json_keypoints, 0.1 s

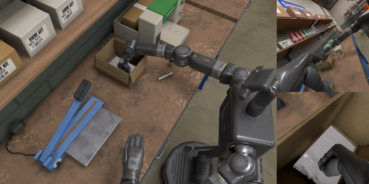R 632 -332 20, -43 22 -88, 87 -17 -47, 0, tips 13 41 124, 22 47 125, 5 47 125, -12 47 122, -27 49 109. L 440 263 340, 4 -54 -84, -6 84 -54, 96, tips 15 12 123, 21 -106 124, 4 -106 125, -13 -107 122, -28 -104 102. Camera 399 576 1294, 9 -52 -85, -98 -20 2
{"right": {"points": [683.9, -357.8, 125.0, 623.7, -330.2, 24.4, 641.1, -333.5, 15.1], "thumb": [13.4, 41.0, 123.7], "index": [21.9, 46.9, 124.5], "middle": [4.6, 47.1, 124.8], "ring": [-12.3, 46.9, 121.8], "little": [-27.3, 48.5, 109.4]}, "left": {"points": [436.1, 327.6, 441.1, 436.8, 311.1, 308.9, 444.0, 214.0, 372.0], "thumb": [15.0, 12.0, 123.1], "index": [21.1, -105.7, 124.2], "middle": [4.0, -106.2, 125.3], "ring": [-12.6, -106.9, 121.5], "little": [-28.1, -104.4, 102.2]}}

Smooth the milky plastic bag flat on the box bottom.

{"right": {"points": [685.2, -357.4, 124.9, 625.2, -331.0, 23.9, 642.7, -333.9, 14.7], "thumb": [16.1, 55.1, 118.6], "index": [20.2, 39.6, 121.8], "middle": [4.8, 44.4, 123.6], "ring": [-12.3, 46.8, 121.8], "little": [-27.2, 48.5, 109.4]}, "left": {"points": [436.2, 327.3, 441.3, 436.9, 310.7, 309.0, 444.1, 213.6, 372.1]}}
